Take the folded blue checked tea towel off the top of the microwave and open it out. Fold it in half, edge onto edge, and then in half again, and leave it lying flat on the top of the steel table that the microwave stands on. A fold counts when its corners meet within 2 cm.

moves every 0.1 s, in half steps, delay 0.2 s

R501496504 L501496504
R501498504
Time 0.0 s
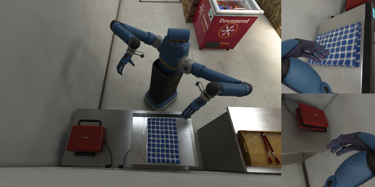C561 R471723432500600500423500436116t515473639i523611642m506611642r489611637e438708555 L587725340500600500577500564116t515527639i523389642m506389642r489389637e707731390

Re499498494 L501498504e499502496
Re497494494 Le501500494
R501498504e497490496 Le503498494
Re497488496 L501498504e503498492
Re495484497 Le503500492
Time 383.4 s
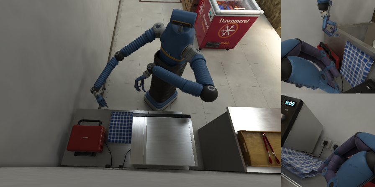C561 R410826390561556444512424436000t522547590i515542642m506534580r491531570e439785530 L497766405498574433598489484031t509504642i522458639m506458637r491469567e616699361

hold
hold
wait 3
R507476519 L501494504t506485503i502471504m500471505r500500504
R511456534 L501488504t506489502i502472503m500472504
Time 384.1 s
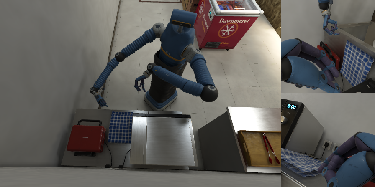C561 R410827391563555445512423437000t522547590i515542642m506534580r491531570e440785529 L498765405498574433598489484031t509504642i522458639m506458637r491469567e617699361

R510438550 L500484504t505494501i501470502m500470503r500500503
R514430555 L500482504t502505499i500481500m500481500
R515426556 L501482504t501509498i500484500m500484500
R516430554 L501482502t500511498i500487500m500487500
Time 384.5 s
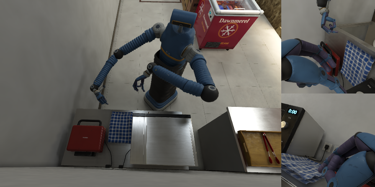C561 R411819397563555445512423437000t522547590i515542642m506534580r491531570e434783541 L498764405498574433598489484049t514494644i523430642m506430642r491469571e617698361

R513440546 L501484502m500493500
R511456534 L501488502
R507476519
L503496501
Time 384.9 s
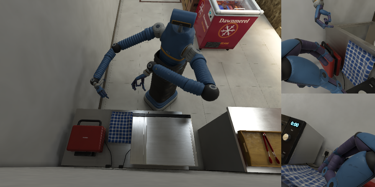C561 R414805408563555445512423437000t522547590i515542642m506534580r491531570e428778559 L497761405498574433598489484077t515504642i523412642m506412642r491469571e618697362

R501496502
hold
hold
hold
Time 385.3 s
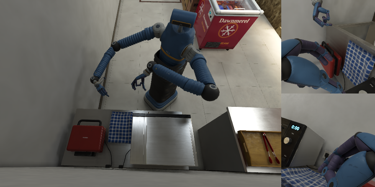C561 R415803410563555445512423437000t522547590i515542642m506534580r491531570e427777562 L497760405498574433598489484079t514506642i523411642m506411642r491469571e618697362

hold
R502498499 L504496500
hold
hold
hold
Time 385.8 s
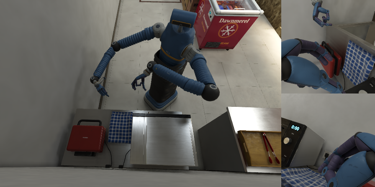C561 R415803410563555445512423437000t522547590i515542642m506534580r491531570e427777561 L498760405498574433598489484079t514506642i523411642m506411642r491469571e618697362

Rt500500503i500503501m500500501
Rt499498518i498519504m500501508r500499506
Rt497476545i500542505m499513538r499503529
Rt494441548i505557501m497553558r498528558
Rt494430528i505546497m498566549r497568559
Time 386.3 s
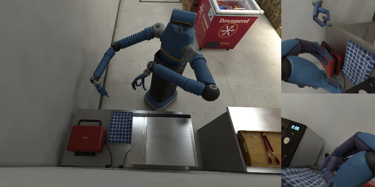C561 R415803410563555445512423437000t521547601i514552645m506535586r491530574e427777561 L498760405498574433598489484079t514506642i523411642m506411642r491469571e618697362

Ri503528495m501554523r500569537
Rt499479496i505512496m502523503
Rt500495499m502515500r501517499
Rt500498500r500512499
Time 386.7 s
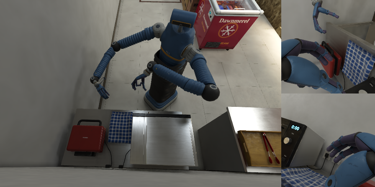C561 R415803409563555445512423437112t515476640i519607643m505599642r489596639e427777561 L498760405498574433598489484079t514506642i523411642m506411642r491469571e618697362

hold
hold
hold
hold
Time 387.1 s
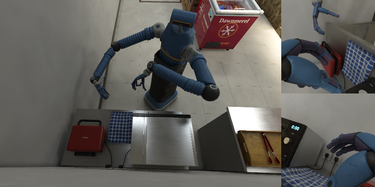C561 R415803409563555445512423437116t515474639i523610642m506611642r490610638e427777561 L498760405498574433598489484079t514506642i523411642m506411642r491469571e618697362

hold
hold
hold
hold
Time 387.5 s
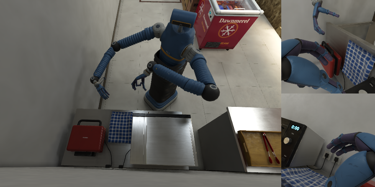C561 R415803409563555445512423437116t515473639i523610642m506611642r490611638e427777561 L498760405498574433598489484079t514506642i523411642m506411642r491469571e618697362

hold
hold
hold
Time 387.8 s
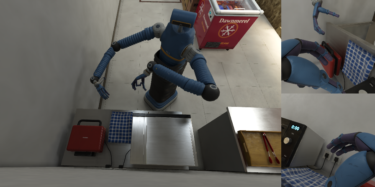C561 R415803409563555445512423437116t515473639i523610642m506611642r490611638e427777561 L498760405498574433598489484079t514506642i523411642m506411642r491469571e618697362

hold
hold
hold
hold
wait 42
done
